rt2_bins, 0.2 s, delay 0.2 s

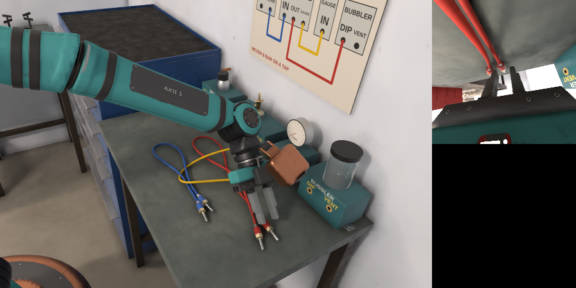R 654 -343 30, -13 -69 -71, 98 -19 1, 25. Camera 232 -662 606, 51 62 -59, 79 -61 4

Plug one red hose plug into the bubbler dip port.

0 128 128 127 128 128 128 197
